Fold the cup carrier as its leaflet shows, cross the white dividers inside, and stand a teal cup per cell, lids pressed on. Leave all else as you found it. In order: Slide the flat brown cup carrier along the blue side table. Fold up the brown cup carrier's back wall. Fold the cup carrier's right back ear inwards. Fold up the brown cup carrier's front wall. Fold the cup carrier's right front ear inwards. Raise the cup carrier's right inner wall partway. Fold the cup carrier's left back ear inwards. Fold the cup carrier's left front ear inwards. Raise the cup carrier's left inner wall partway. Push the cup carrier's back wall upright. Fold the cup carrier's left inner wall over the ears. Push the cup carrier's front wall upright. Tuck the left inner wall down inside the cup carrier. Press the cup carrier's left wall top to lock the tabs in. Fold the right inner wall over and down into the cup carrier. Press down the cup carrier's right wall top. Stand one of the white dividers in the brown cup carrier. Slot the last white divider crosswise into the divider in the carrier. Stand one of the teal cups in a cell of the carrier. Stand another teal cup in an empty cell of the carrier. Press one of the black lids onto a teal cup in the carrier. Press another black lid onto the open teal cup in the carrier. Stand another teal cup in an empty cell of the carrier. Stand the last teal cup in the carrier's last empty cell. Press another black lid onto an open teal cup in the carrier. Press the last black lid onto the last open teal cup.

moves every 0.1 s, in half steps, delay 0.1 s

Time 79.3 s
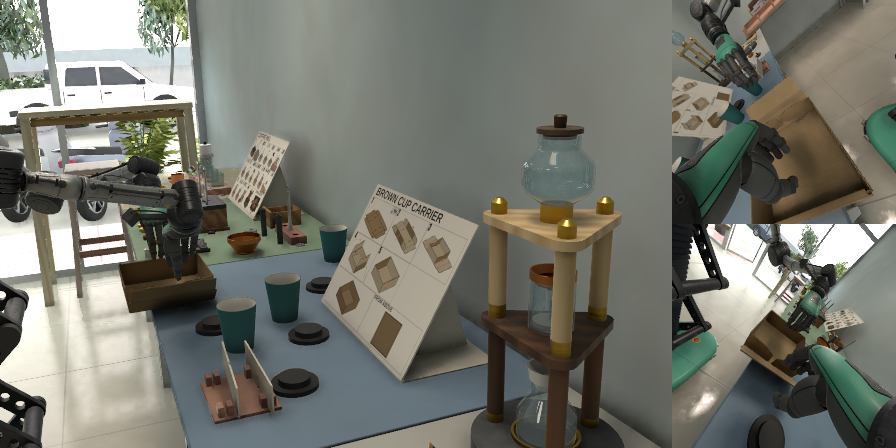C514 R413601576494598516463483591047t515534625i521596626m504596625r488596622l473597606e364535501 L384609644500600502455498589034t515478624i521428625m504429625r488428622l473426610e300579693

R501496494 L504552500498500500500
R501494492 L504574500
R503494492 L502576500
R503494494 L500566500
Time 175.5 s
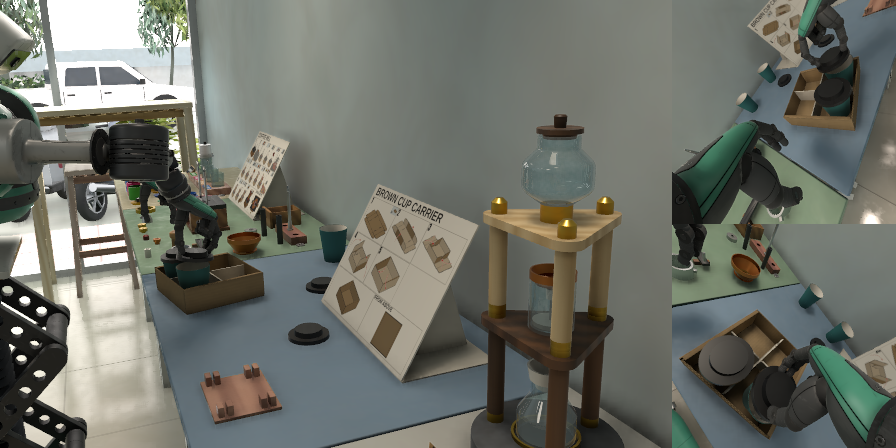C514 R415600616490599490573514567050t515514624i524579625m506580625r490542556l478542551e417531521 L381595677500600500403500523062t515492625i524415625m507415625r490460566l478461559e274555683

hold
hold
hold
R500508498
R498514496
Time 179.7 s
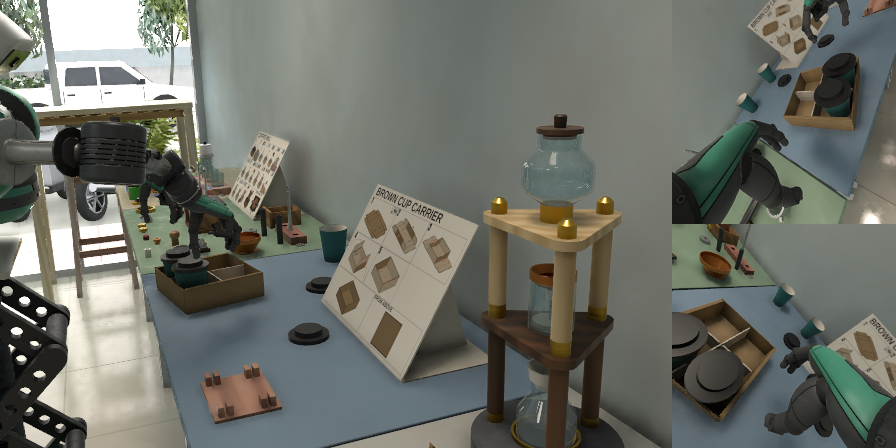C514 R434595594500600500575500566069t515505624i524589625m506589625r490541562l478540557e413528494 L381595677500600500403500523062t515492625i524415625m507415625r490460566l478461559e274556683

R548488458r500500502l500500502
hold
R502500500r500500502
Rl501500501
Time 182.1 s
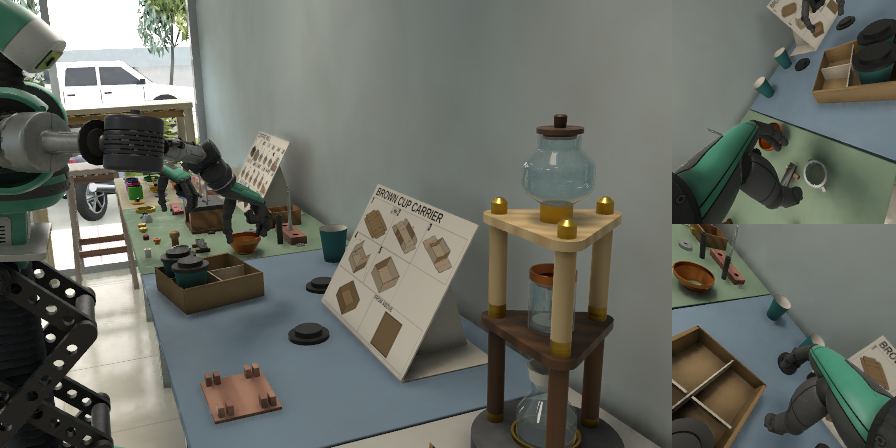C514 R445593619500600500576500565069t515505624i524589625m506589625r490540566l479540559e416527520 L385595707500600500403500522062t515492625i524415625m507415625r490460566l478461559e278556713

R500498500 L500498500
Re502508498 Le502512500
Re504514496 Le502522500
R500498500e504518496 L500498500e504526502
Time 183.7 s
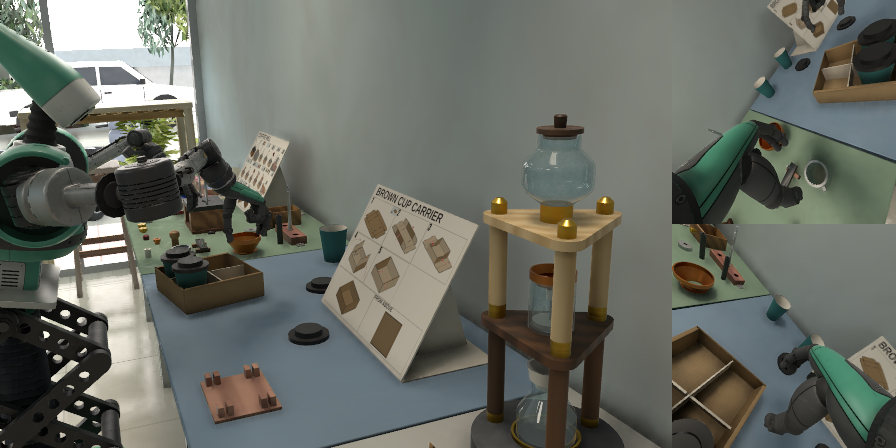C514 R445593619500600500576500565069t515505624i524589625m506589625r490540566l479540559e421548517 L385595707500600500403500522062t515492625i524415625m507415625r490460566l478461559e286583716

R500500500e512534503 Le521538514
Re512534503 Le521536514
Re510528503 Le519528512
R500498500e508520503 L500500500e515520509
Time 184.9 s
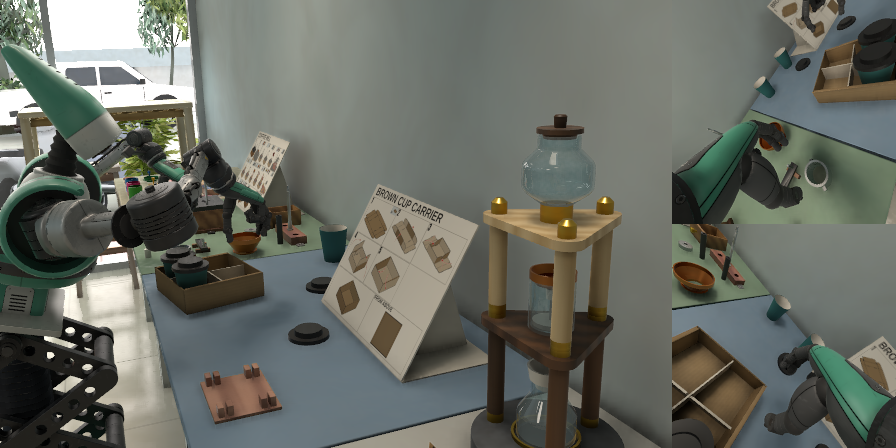C514 R445593619500600500576500565069t515505624i524589625m506589625r490540566l479540559e425558518 L385595707500600500403500522062t515492625i524415625m507415625r490460566l478461559e292593720

R508466501t500493500i500507500m500507500
R545482514500502500500t500488500i500512500m500512500
R587510527500506500500t500487500m500513500
R607524533500508500500e522504544
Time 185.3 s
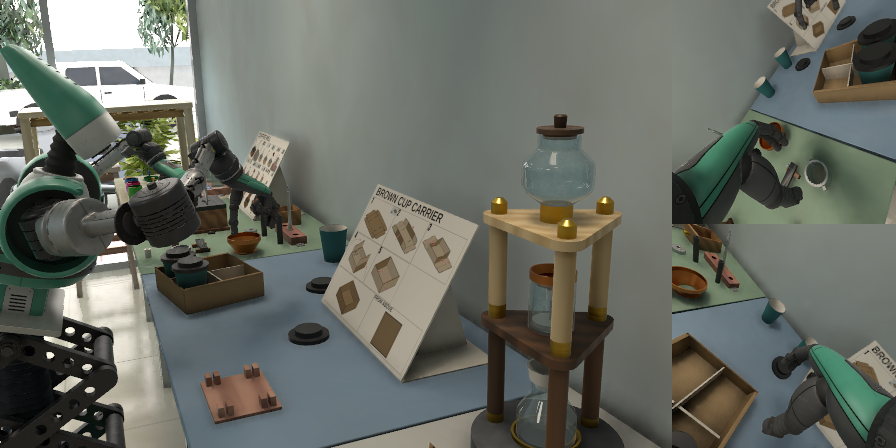C514 R454590622500600500578500563092t515493624i524600625m506600626r490540566l479540559e427557522 L385595707500600500403500522062t515492625i524415625m507415625r490460566l478461559e292593720

R609524535500508500500i500504500
R609522533500508500500
R607522533502508498500
R609522533502508498500e517508561
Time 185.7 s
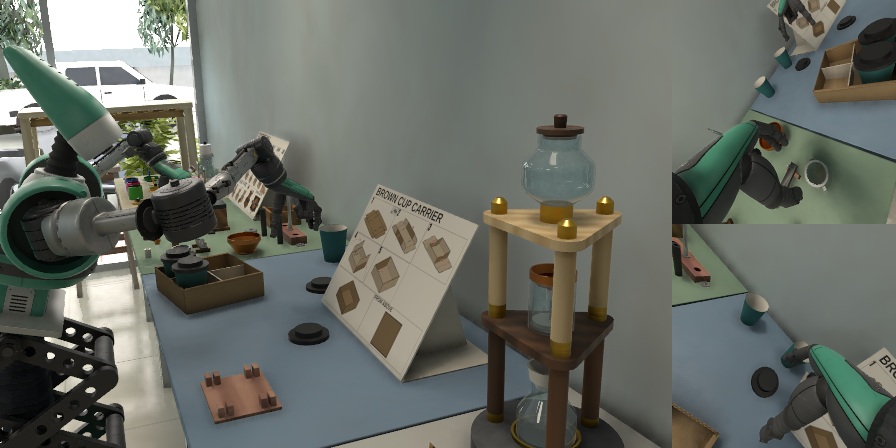C514 R478595629499600500581501559096t515490624i524604625m506604625r490540566l479540559e432559534 L385595707500600500403500522062t515492625i524415625m507415625r490460566l478461559e292593720

R609522533502508498500
R609524535500508498500
R607524535500508498500
R597520530502508498500
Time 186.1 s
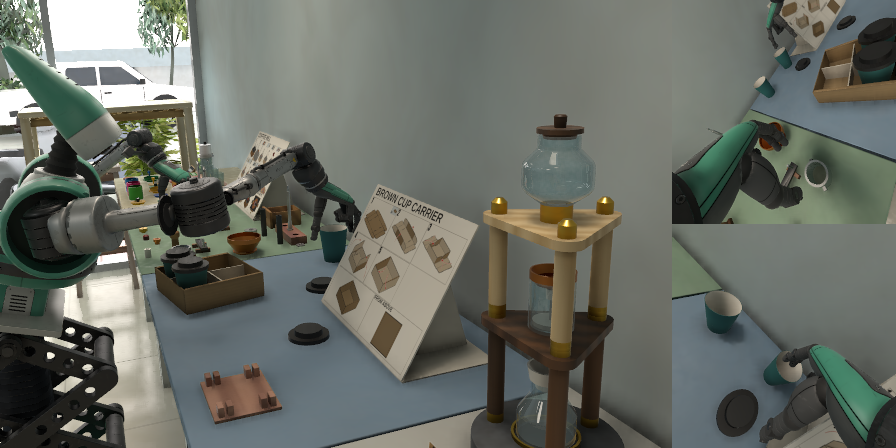C514 R502599636498600499584502554096t515490624i524604625m506604625r490540566l479540559e435562552 L385595707500600500403500522062t515492625i524415625m507415625r490460566l478461559e292593720

R587518527502508496500
R570514522
R537506511
R510502503500502498500
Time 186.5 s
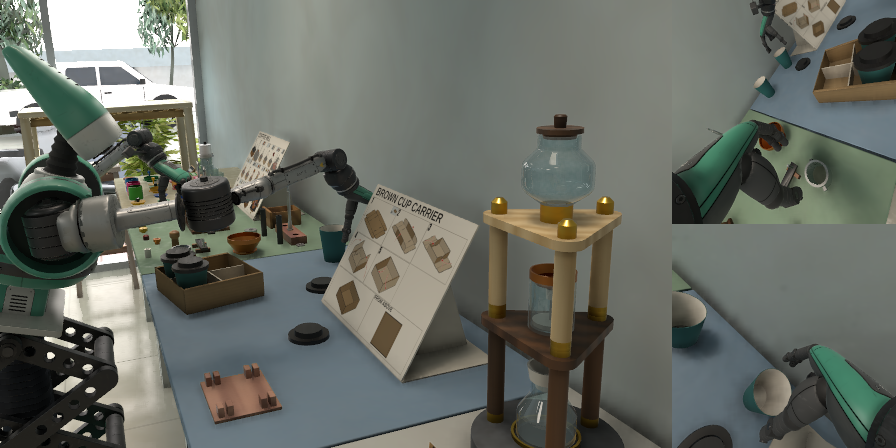C514 R516602640499600500586501551096t515490624i524604625m506604625r490540566l479540559e434564569 L385595707500600500403500522062t515492625i524415625m507415625r490460566l478461559e292593720

hold
hold
R500518500
R498536502500500498500
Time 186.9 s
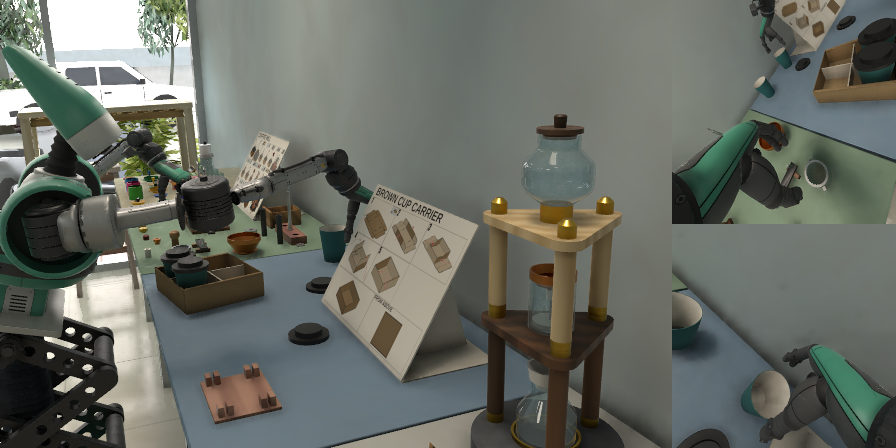C514 R516603640500600500586500550096t515490624i524604625m506604625r490540566l479540559e434565569 L385595707500600500403500522062t515492625i524415625m507415625r490460566l478461559e292593720

R498540500e505512488
R500532500
R500526500
R498524500
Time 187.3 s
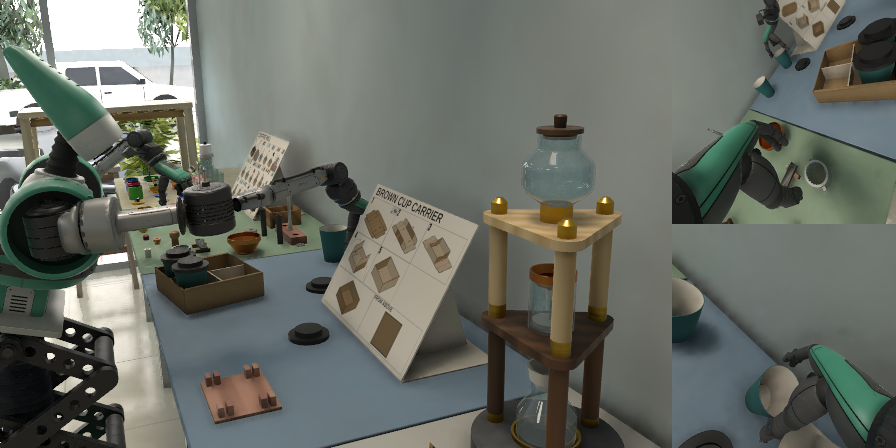C514 R516611640500600500586500550096t515490624i524604625m506604625r490540566l479540559e435567568 L385595707500600500403500522062t515492625i524415625m507415625r490460566l478461559e292593720

R500516498
hold
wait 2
Rt500507501i500494501m500495500
hold
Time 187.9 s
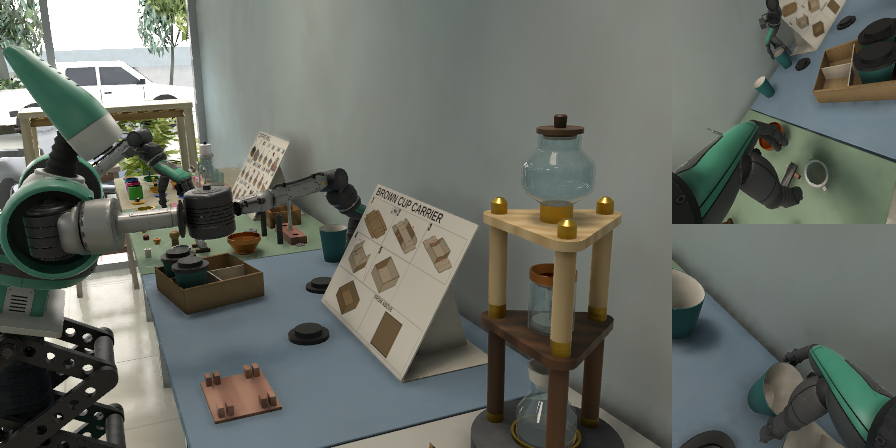C514 R516613640500600500586500550096t515490624i524604625m506604625r490540566l479540559e435568567 L385595707500600500403500522062t515492625i524415625m507415625r490460566l478461559e292593720

Ri500495500m500495500
Rt500504500i500497500m500495500
Rt500503500i500497500m500495500
Rt500503500i500496500m500495500
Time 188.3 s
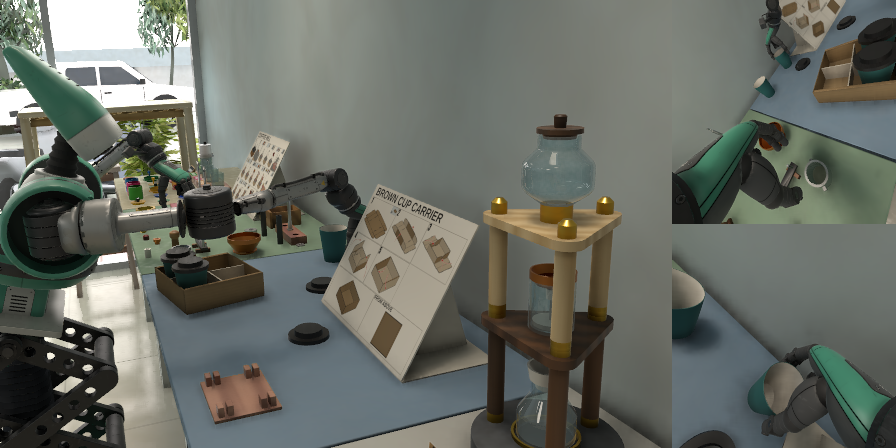C514 R516613640500600500586500550084t515498625i524597626m506597625r490540566l479540559e435568567 L385595707500600500403500522062t515492625i524415625m507415625r490460566l478461559e292593720

Rt500503500m500495500
Rt500503500i500497500m500495500
Rt500503500i500497500m500495500
Rt500503500i500497500m500495500
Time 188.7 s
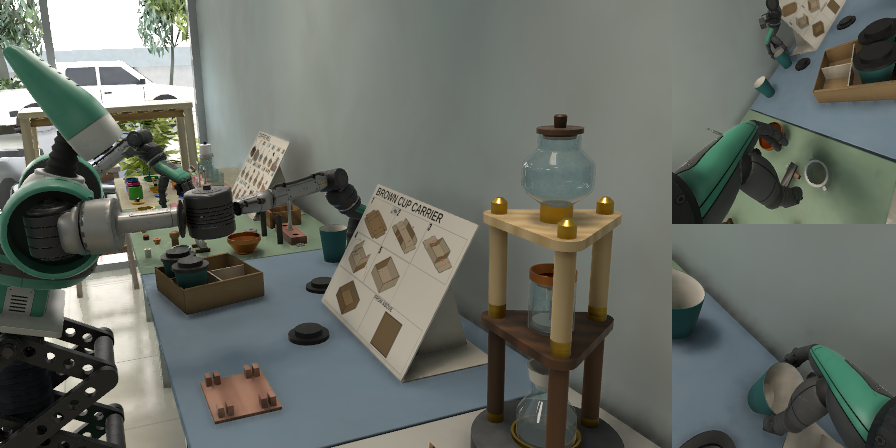C514 R516613640500600500586500550075t515502625i524592626m506591625r490540566l479540559e435568567 L385595707500600500403500522062t515492625i524415625m507415625r490460566l478461559e292593720

Rt500503500i500497500m500495500
Rt500500499i500497500m500499500
Rt500498500i500496500
Rm500501500
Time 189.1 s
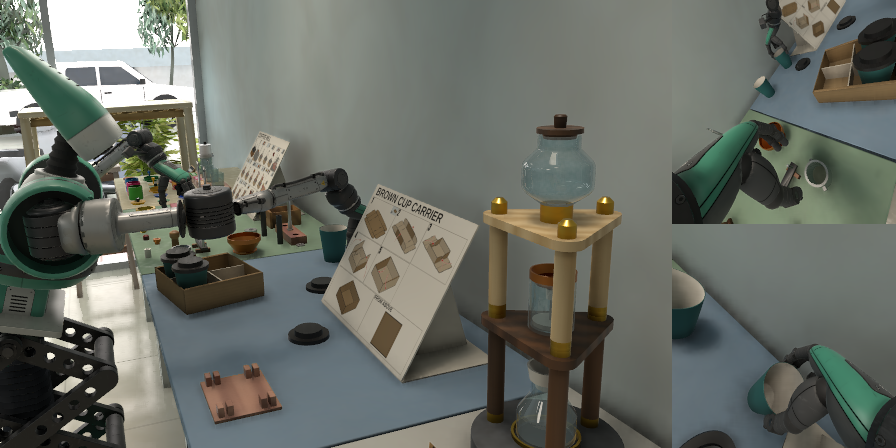C514 R516613640500600500586500550071t515502624i524588626m506588625r490540566l479540559e435568567 L385595707500600500403500522062t515492625i524415625m507415625r490460566l478461559e292593720

Ri500496500
Ri500496500
Ri500501500
Rt500505501i499500500m500497500
Rt500510501i499498500m500495500r500500497l500500498
Rt500512500i499495500m500494499
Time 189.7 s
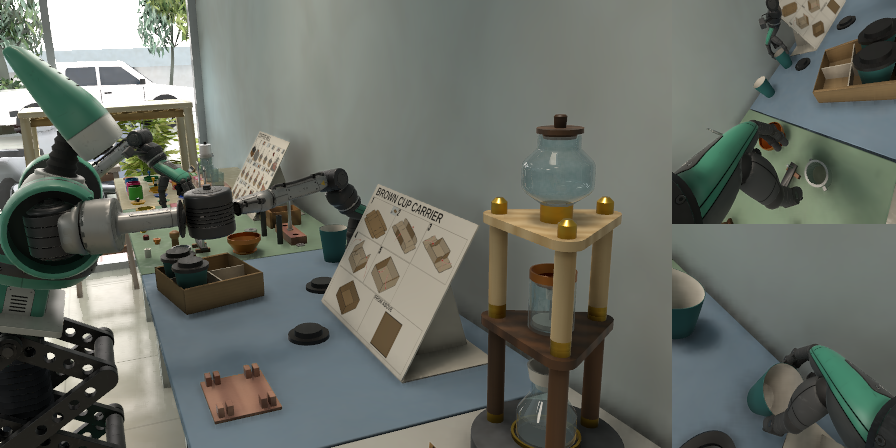C514 R516613640500600500586500550070t515502625i524587626m506588626r490540566l479540559e435568567 L385595707500600500403500522062t515492625i524415625m507415625r490460566l478461559e292593720

Ri500494500r500500497l501500497
Ri500493500m500494499r500500497
Rr500500497l501501498
Rr500500497l500500498
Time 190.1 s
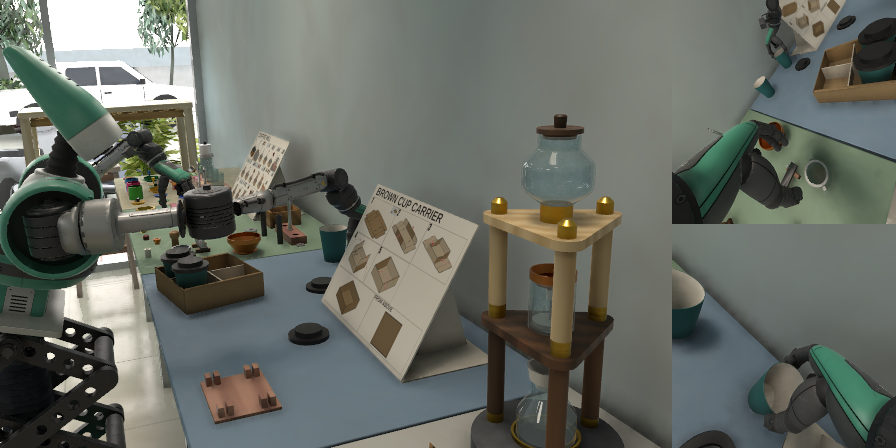C514 R516613640500600500586500550067t515504625i524586626m506587625r490540562l479540556e435568567 L385595707500600500403500522062t515492625i524415625m507415625r490460566l478461559e292593720

R500476500r500500497l500500498
R500436500
R494406501502498500500r500501497l500501498
R484400497500496500500
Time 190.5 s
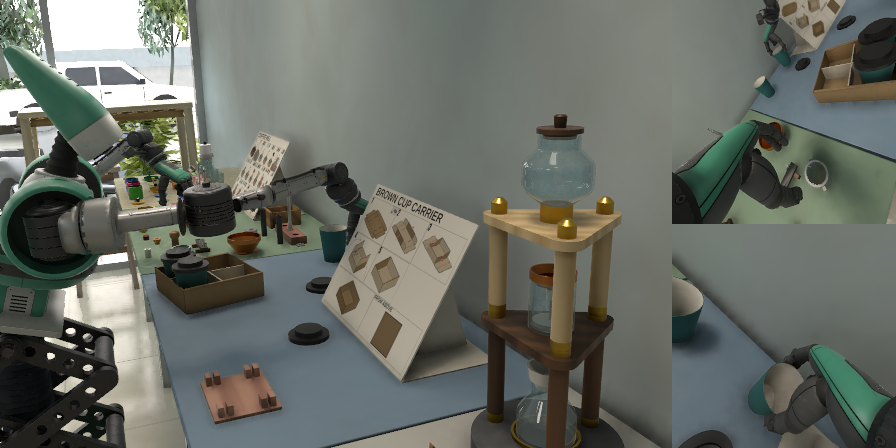C514 R516604640500600500586500550067t515504625i524585626m506586625r491540559l479540554e434564568 L385595707500600500403500522062t515492625i524415625m507415625r490460566l478461559e292593720

R461422493500488500500e501462464
R431462488500480500500r499501499l500501499e507480421
R408492482500474500500e507496401
R398502479500470502500e502506405
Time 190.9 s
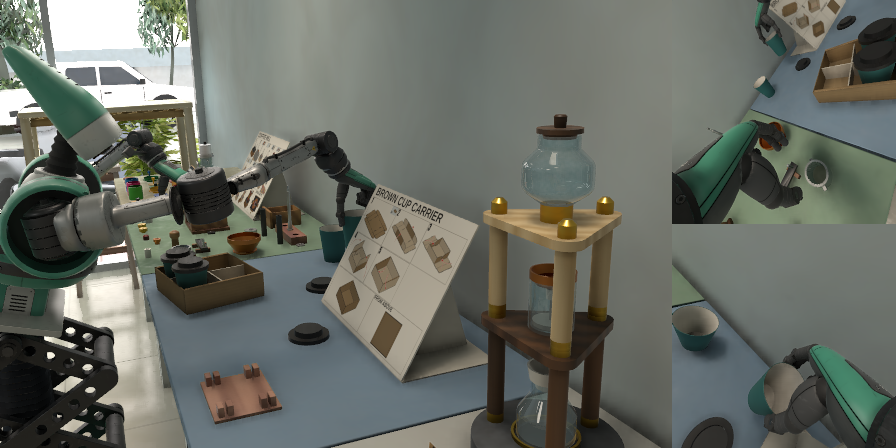C514 R505591639501600500580499560067t515504624i524585626m506586625r490541557l479541552e435559554 L385595707500600500403500522062t515492625i524415625m507415625r490460566l478461559e292593720

R394500481500468502500r500502499l500500499e497506420
R392498483500468502500e492506428
R392502481500468502500e488506433
R394500481500468502500
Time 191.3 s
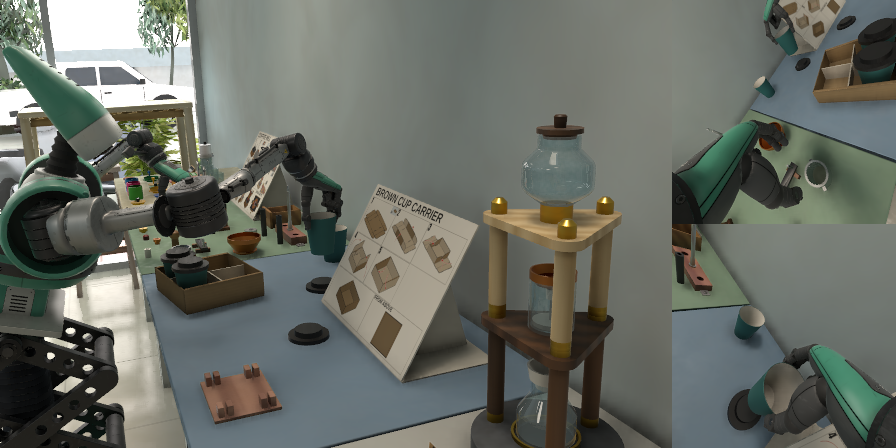C514 R482591635501600500565499576067t515504624i524585626m506586625r490543556l478542551e433560537 L385595707500600500403500522062t515492625i524415625m507415625r490460566l478461559e292593720

R394500481498468502500
R392502481498468502500
R392502481500468504500 L500500500
R394502481500468504500e485502461
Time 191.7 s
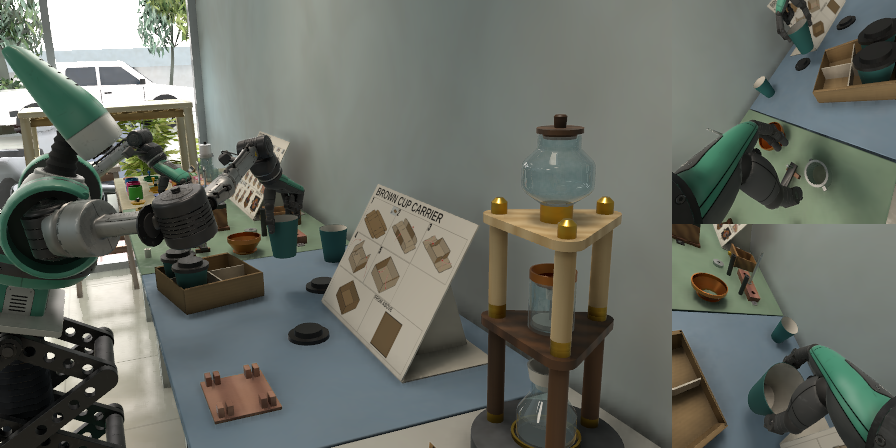C514 R459591631502600500545499589067t515504624i524585626m506586625r490543556l478542551e430562527 L385595707500600500403500522062t515492625i524415625m507415625r490460566l478461559e292593720

R396504483500470502500
R402514484500472502500
R423522487498478502500
R461514493498488502500
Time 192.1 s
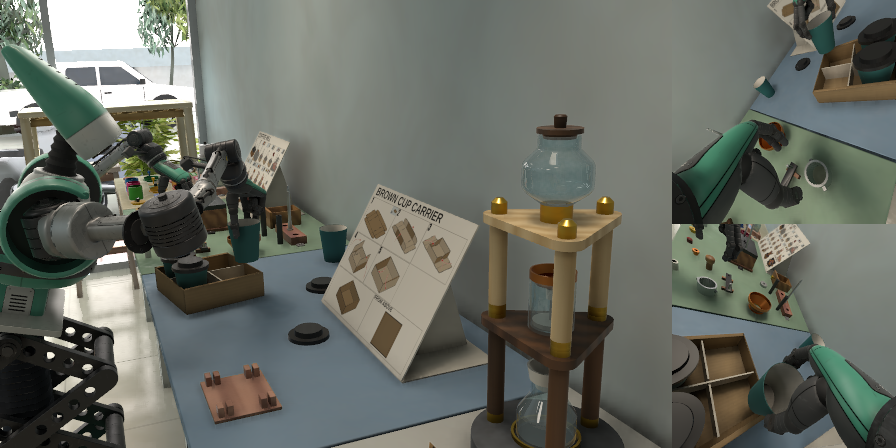C514 R438593627501600500525499597067t515504624i524585626m506586625r490543556l478542551e427563520 L385595707500600500403500522062t515492625i524415625m507415625r490460566l478461559e292593720

R490504499500496502500t502510501
hold
hold
R498524504
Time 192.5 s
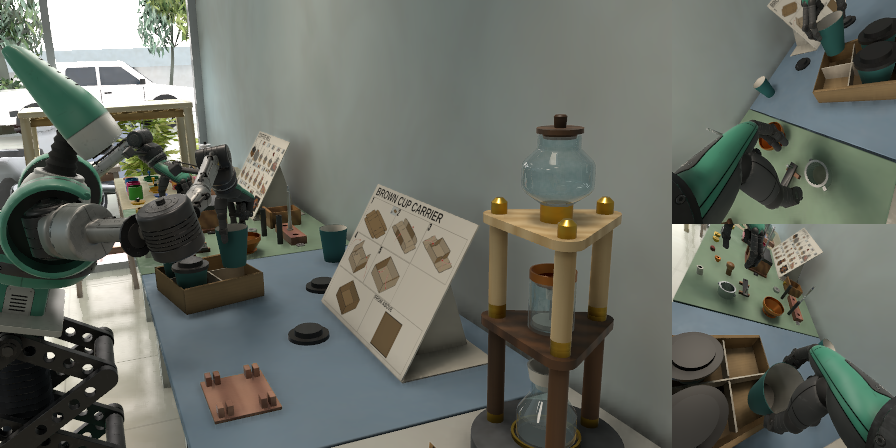C514 R435595627501600500522500598067t516504625i524586626m506586625r490543556l478542551e427563520 L385595707500600500403500522062t515492625i524415625m507415625r490460566l478461559e292593720

R499546506
R498558504t500510500e500514496
R500556500
R500550498
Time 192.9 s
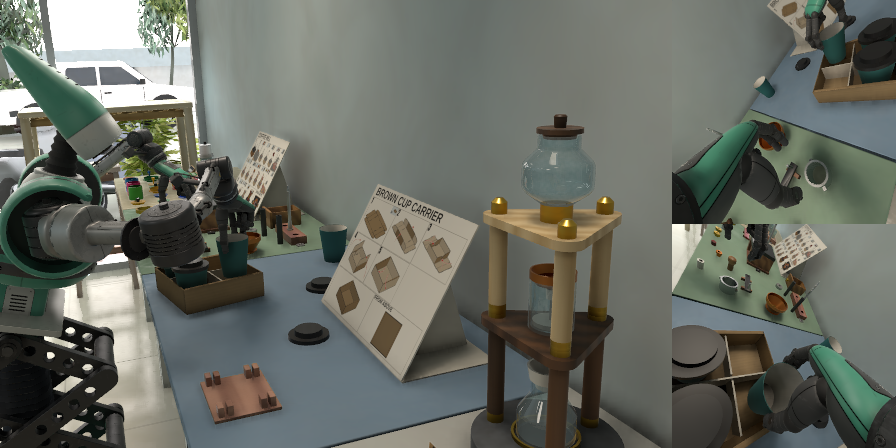C514 R435605628500600500522500598067t516504625i524586626m506586625r490543556l478542551e427567520 L385595707500600500403500522062t515492625i524415625m507415625r490460566l478461559e292593720

R498542500
R498532500
R500522500
R500510500
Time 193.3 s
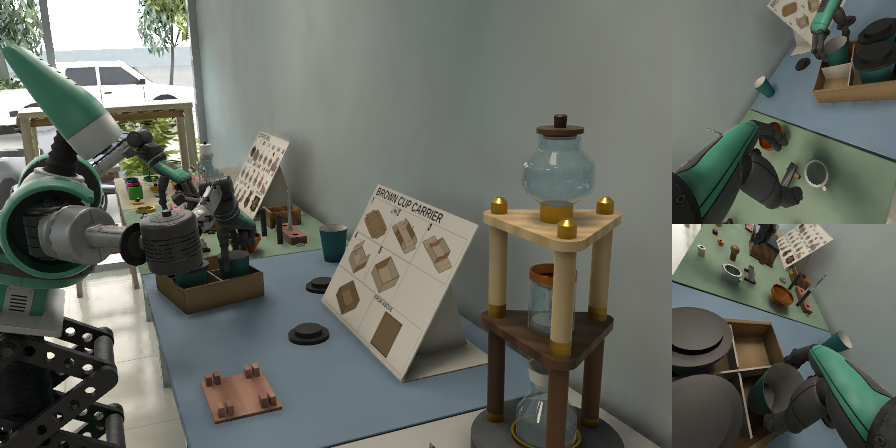C514 R435613628500600500522500598067t516504625i524585626m506586625r490543556l478542551e427570519 L385595707500600500403500522062t515492625i524415625m507415625r490460566l478461559e292593720

hold
hold
hold
Le512518501
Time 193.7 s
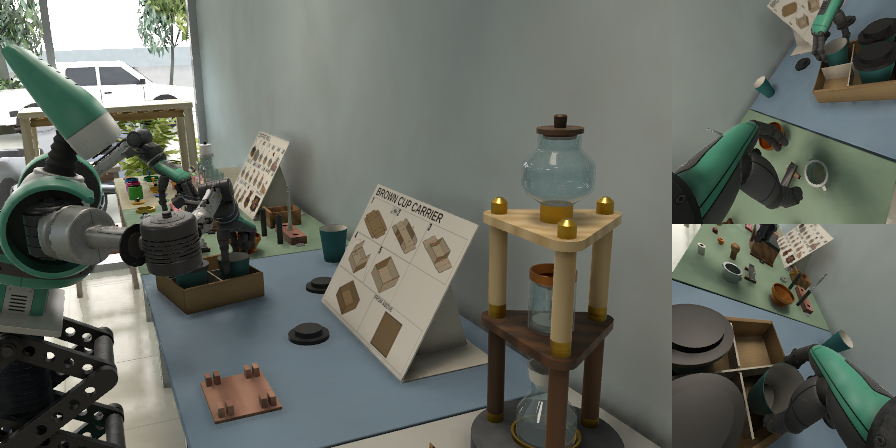C514 R435613628500600500522500598067t516504625i524585626m506586625r490543556l478542551e427570519 L385595707500600500403500522062t515492625i524415625m507415625r490460566l478461559e292593720

Rt499510500i500495500m500496500 Le524532500
Le528536500
Le530536497
Le534538497
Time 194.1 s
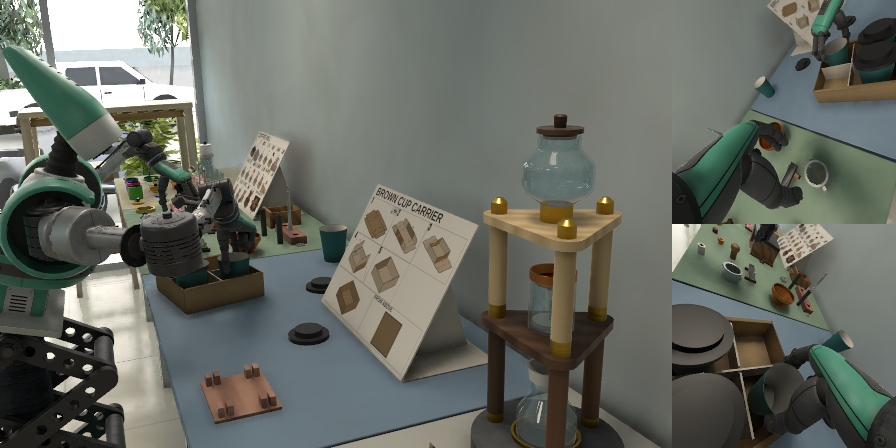C514 R435613628500600500522500598067t515504624i524585626m506586625r490543556l478542551e427570519 L385595707500600500403500522062t515492625i524415625m507415625r490460566l478461559e298601720

Le538538495
L502500500e541540492
Le545540492
Le549540490
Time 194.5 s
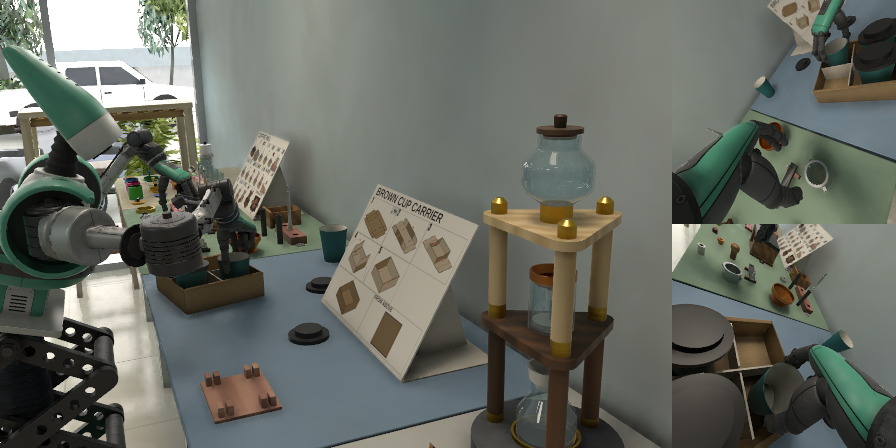C514 R435613628501600500522499598067t515504624i524585626m506586625r490543556l478542551e427570519 L385595707500600500402500522062t515492625i524415625m507415625r490460566l478461559e306609718

Rt500507501i500497500m500497500 L500492500t500504500i500496500m500495500e544526494
Rt500501500i500499500m500499500 L502474500t500510500i500490500m500490500e521490510
R500502500t500499500i500501500m500501500 L516468497t500515500i500486501m500485500e508460527
R500500500t500499500i500502500m500502500 L563484488502498500500t500514499i500486500m500486500e511438539
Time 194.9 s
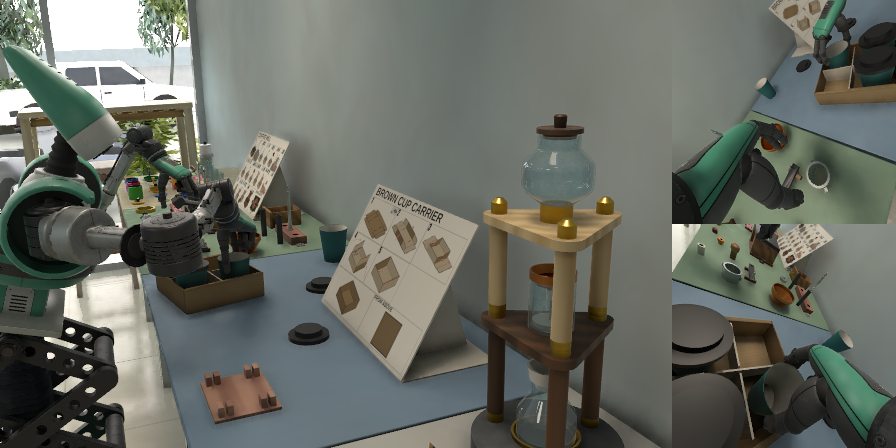C514 R435613628501600500522500598069t515502624i524586626m506587625r490543556l478542551e427570519 L386591707500600500402500522081t515501625i524405626m507406626r490460566l478461559e312609720

Rt500499500i500502500m500502500 L605504481500494500500e520420544
R502498500t500498500i500503500m500503500 L611512480500494500500e526416540
Rt500493500i500509500m500508500r500499502l500499501 L599512483500494498500e542440526
R500496498t500488499i500514500m500513500r500497503l501497503 L601512485500492496500e579484509
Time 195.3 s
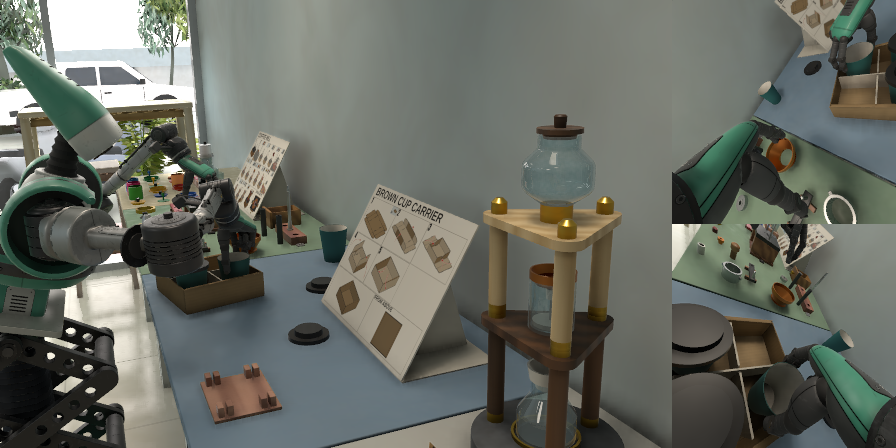C514 R435613628500600500522500598076t515499624i524590626m506591625r490543556l478541551e427570519 L408593703498600500402498518096t515509624i524397625m507397626r490460566l478461559e319592728

R500496500t500491499i499509500m500512500r500499505l501498505 L615512482500492496500e616518492
R500474500t500496500i499506500r500499503 L628512475500494498500
R500434500r500501505 L630512473500494498500
R512420481500502500500r500499505l500501503 L628512475502492496500
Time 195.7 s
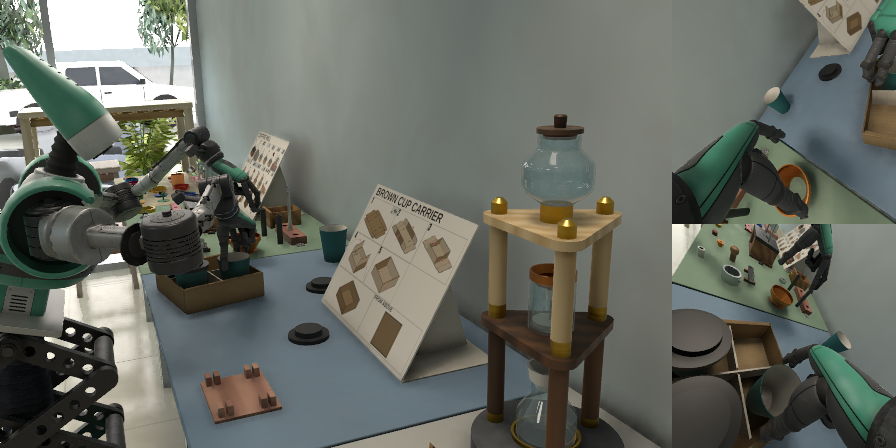C514 R435604628501600500522500598096t515491624i523602625m507602625r490541562l479539556e427568520 L437596698498600499401499512096t515510624i524397625m507397626r490460566l478461559e346596724

R536436449500506500500i500501500r500499505e477478462 L626512475502492496500
R557462419500510500500l500500503e460490437 L628514475502492498500
R570484400500512502500 L630514475502492498500
R575496391500514502500 L628512475502492496500
